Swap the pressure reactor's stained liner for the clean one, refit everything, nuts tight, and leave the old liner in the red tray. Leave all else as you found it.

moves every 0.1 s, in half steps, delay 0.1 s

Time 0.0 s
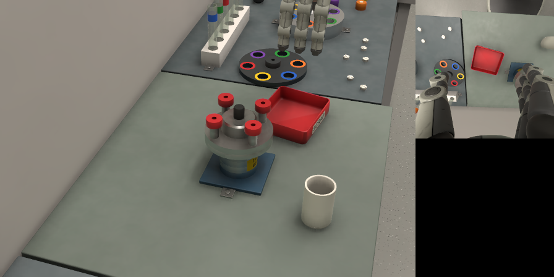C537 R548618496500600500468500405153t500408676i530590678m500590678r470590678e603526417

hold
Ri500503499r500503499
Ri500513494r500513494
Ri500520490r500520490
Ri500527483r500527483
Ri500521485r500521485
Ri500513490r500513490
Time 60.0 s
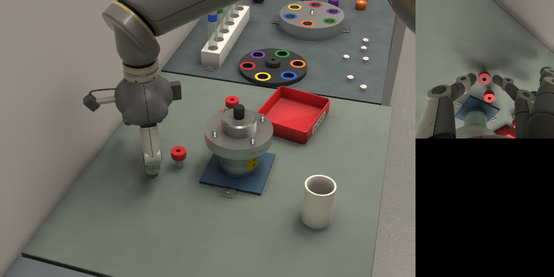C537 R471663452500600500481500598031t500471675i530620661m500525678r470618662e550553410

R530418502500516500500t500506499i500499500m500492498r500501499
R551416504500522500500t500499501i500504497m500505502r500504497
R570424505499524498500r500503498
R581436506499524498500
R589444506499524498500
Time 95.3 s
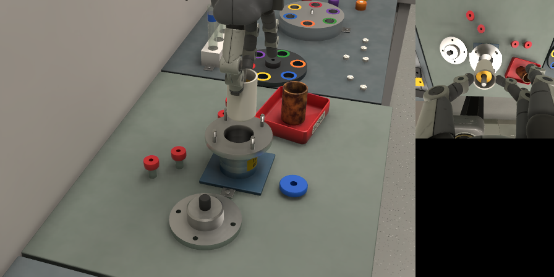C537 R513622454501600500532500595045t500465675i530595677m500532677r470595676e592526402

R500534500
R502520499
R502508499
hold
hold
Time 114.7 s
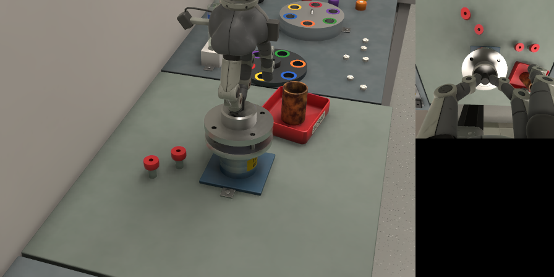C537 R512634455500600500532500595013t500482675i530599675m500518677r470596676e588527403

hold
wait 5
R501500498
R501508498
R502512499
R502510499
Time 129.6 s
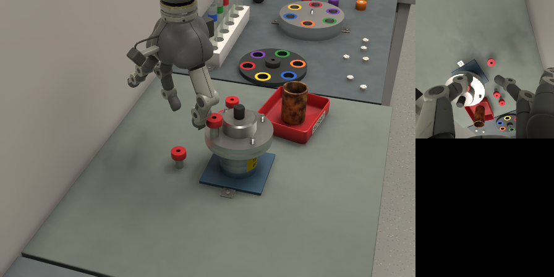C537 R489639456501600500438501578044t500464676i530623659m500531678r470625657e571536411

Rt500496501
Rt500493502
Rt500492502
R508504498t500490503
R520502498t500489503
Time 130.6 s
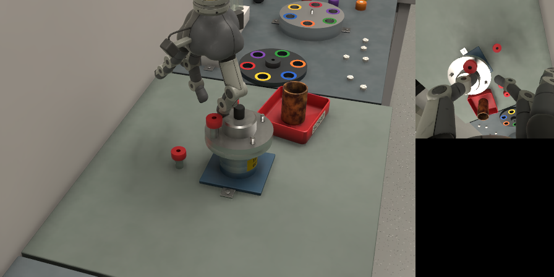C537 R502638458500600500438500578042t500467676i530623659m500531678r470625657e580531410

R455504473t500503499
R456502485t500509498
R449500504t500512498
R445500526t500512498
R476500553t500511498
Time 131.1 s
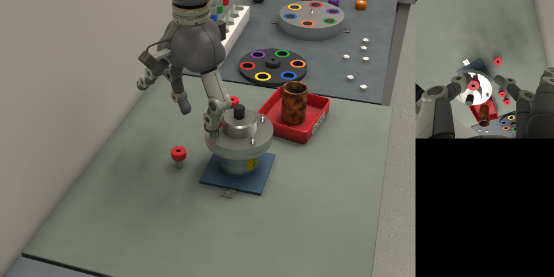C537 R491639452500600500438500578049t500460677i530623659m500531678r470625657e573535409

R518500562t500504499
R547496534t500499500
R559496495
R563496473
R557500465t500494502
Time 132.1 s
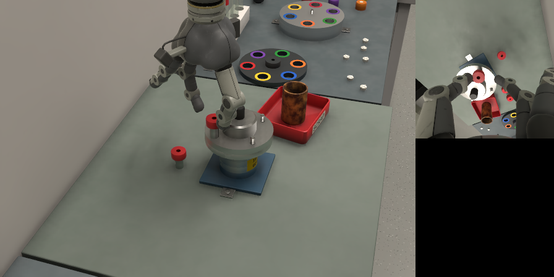C537 R498638452500600500438500578048t500460677i530623659m500531678r470625657e578532409

R442502529t500509498
R476502553t500509498
R516500562t500504499
R545496535t500500501
R559496495t500499501
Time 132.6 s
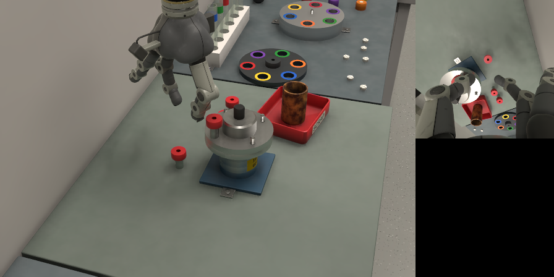C537 R491639462500600500438500578041t500468675i530623659m500531678r470625657e572536413

R563496473
R557500465t500494501
R513502457t500491502
R469502459t500496501
R452504472t500499500
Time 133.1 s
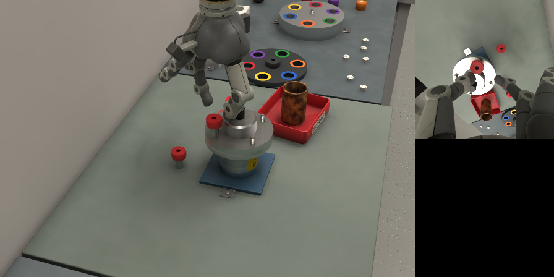C537 R501638454500600500438500578043t500465676i530623659m500531678r470625657e580531409

R446502486
R440504509t500507499
R442504529t500508499
R476502553t500509498
R516500562t500503499
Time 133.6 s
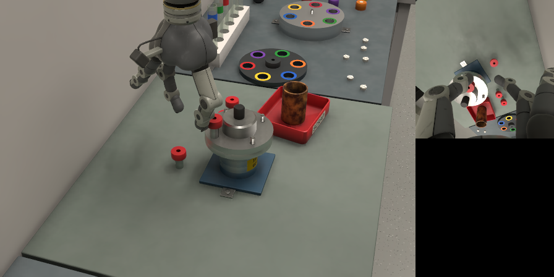C537 R488639454501600500438500578044t500464676i530623659m500531678r470625657e571536411

R545496535t500499500
R559496496
R563496474
R557500465
R514502456t500491502
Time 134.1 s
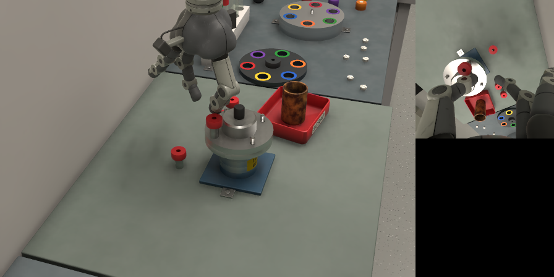C537 R501638459500600500438500578037t500471675i530623659m500531678r470625657e581531410

R473504456t500496501
R479506464499496498500t500499500
R497506470498494501500t500502500
R508506485500494500500
R505504496500494500500
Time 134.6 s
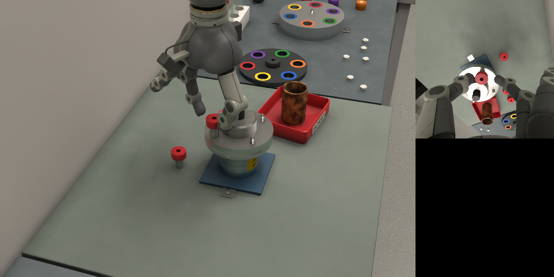C537 R500639450500600500436500576044t500465676i530623659m500532678r470625657e581531408

R500502500500496500500
hold
R500500500
hold
Rt500504500i500502498m500496500
Rt500505500m500495500
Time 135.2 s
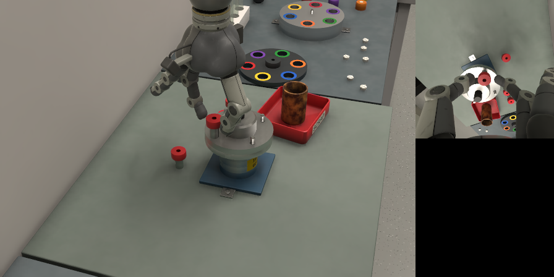C537 R501640449500600500433500574043t500466676i530623659m500532678r470625657e581531408

R500502500t500505500
Rt500505500m500495500
Rt500505500m500495500
Rt500505500m500495500
Rt500501500m500495500
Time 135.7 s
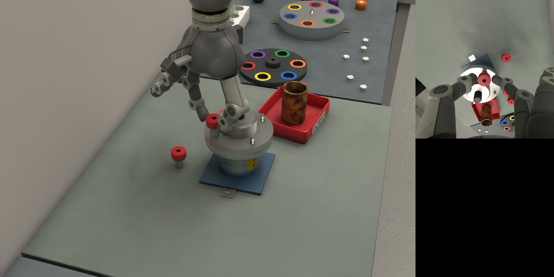C537 R501640449500600500433500574029t500472676i530622659m500524678r470625657e581531408

Rt500501500m500499500
Rt500510497i500500499m500485495r500496503
Rt500520492i500497502m500472487r500493506
R500500500500504500500t500526489i500494505m500463481r500493506
R500498500500528500500i500494504r500492506
R501498502500552500500t500525489i500495503r500492506
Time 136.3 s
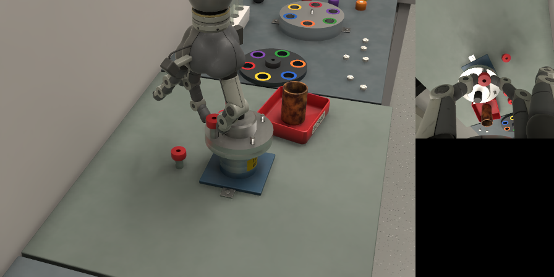C537 R501640449500600500434500575023t500475675i530615665m500521677r470619662e581531408

R500498500500562500500i500497502r500492506
R500498500500562500500i500500499r500492505
R500498500500550500500i500502499r500492505
R500498500500534500500r500492505
R500498500500518500500r500492504
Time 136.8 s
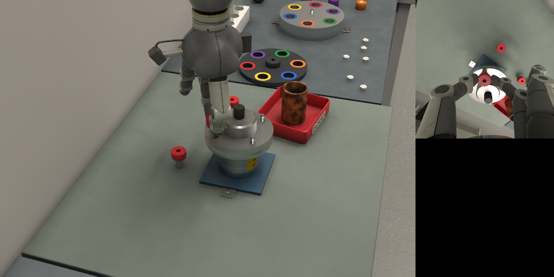C537 R501640449500600500481500598022t500475675i530605672m500521677r470607670e580531406

hold
hold
Rt500525490r500495502
hold
R500496500
hold
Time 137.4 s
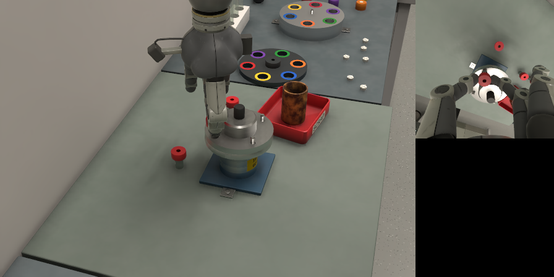C537 R501640449500600500489500599022t500476675i530607671m500521677r470595676e580531405

hold
R500496500
Rt500513496m500480493
R500494500t500500499i500501500m500499500
Rt500499500m500501500
Rt500498500m500502500
Rt500497499i500500501m500503499
Rt500495500i500504497m500505500r500509496
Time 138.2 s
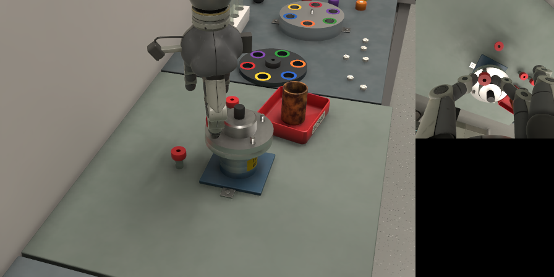C537 R501640449500600500489500599028t500473676i530608670m500524678r470595676e580531405

Rt500495500i500510493m500505500r500517491
Rt500497500i500508494r500517490
Ri500515489r500516489
R500502500r500514490
Rr500511492
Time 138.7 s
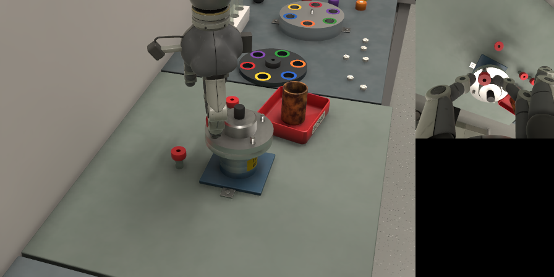C537 R501640449500600500489500599038t500468675i530617664m500529678r470616664e580531405

Ri500505496r500506495
Ri500504497
Rr500502498
Rt500498500m500502500
R502498499
R501498498500494500500m500502500
R499498498500468500500
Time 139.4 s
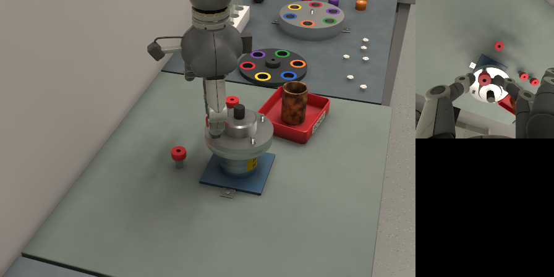C537 R501640449500600500489500599040t500467675i530624658m500531678r470623659e580531405

R500500500500442500500
R500500500498430501500
R501500502500434500500
R500500500500460500500
R500502500
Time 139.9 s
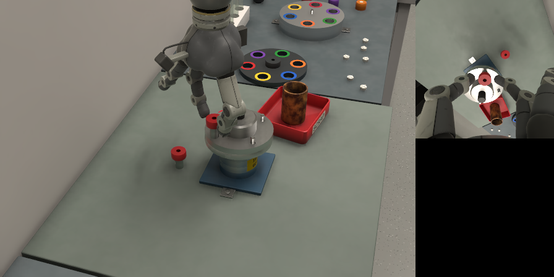C537 R501640449500600500442500582042t500466675i530624658m500531678r470623659e581531407

R499498502
R491492507
R472494510
R452500514
R439502520t500501500
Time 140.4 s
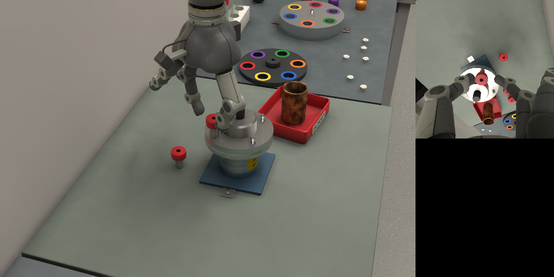C537 R498639450500600500438500578043t500465676i530624658m500531678r470623659e579532408

R441502534t500505500
R478502554t500506500
R517500560t500503500
R546496530t500501500
R559496495
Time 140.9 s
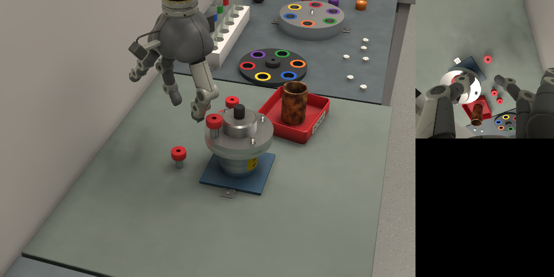C537 R490639461501600499438501578042t500467676i530623658m500532678r470623659e570538414

R563496473
R557500465t500494501
R514500456t500490502
R473502456t500495501
R479506462499496498500t500499500
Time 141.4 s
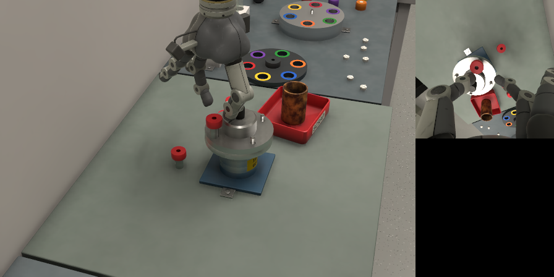C537 R502638455499600500438500578041t500467676i530623658m500532678r470623659e581531409

R500508471500492500500
R509506487500492500500
R505504496500494500500
hold
hold
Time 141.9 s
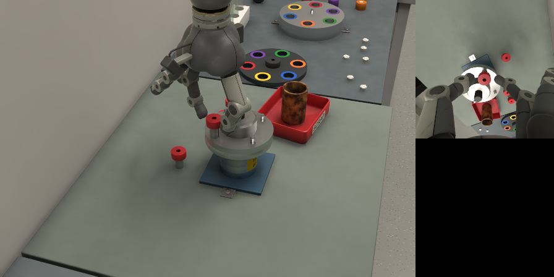C537 R501640449500600500433500575043t500466676i530623658m500532678r470623659e581531408

hold
hold
Rt500504500m500496500r500502498
R500502500t500505500m500495500
Rt500505500m500495500
Rt500505500m500495500
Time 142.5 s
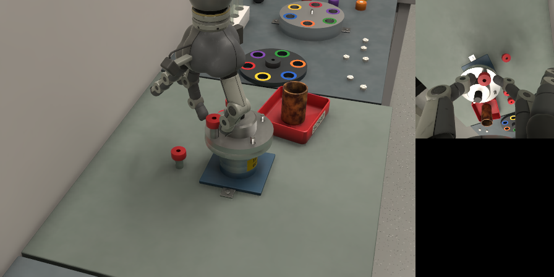C537 R501640449500600500433500575036t500469676i530623658m500528678r470622660e581531408

Rt500505500m500495500
Rt500505500m500495500
Rt500505500m500495500
Rt500504499m500493498
Rt500513495i500498502m500479491r500499500
R500500500500504500500t500522491i500494505m500466484r500496503
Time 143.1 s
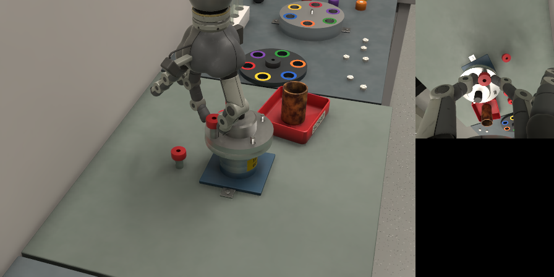C537 R501640449500600500433500575025t500474676i530623658m500522678r470622660e581531408

R500500500500526500500t500525489i500491507m500463481r500493505
R500498500500552500500t500525489i500491507m500463481r500494504
R500498500500562500500i500492506r500497502
R500498500500562500500i500492505r500499500
R500498500500552500500i500492505
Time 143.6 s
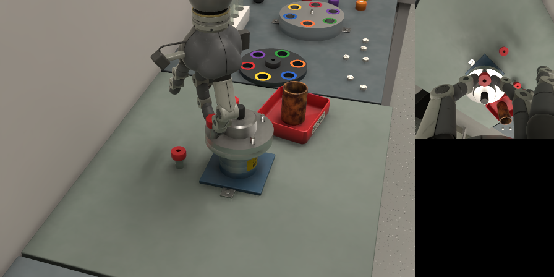C537 R501640449500600500471500596023t500476675i530610668m500521677r470606672e580531406

R500498500500538500500i500493504
R500498500500520500500i500493504r500504497
hold
Ri500495503
hold
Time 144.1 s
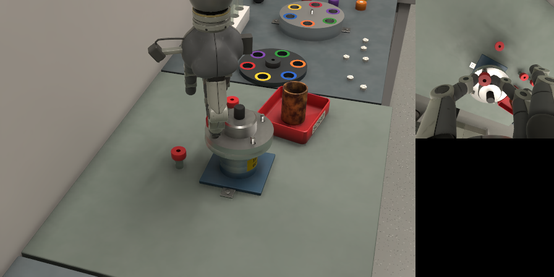C537 R501640449500600500488500599023t500476675i530601674m500521677r470602674e580531406

Rt500519493i500498501m500471488r500505497
Rt500507498i500501499m500490497r500502499
R500496500t500499500i500502499m500501500r500501500
Rt500498500m500502500
Rt500497500m500502500
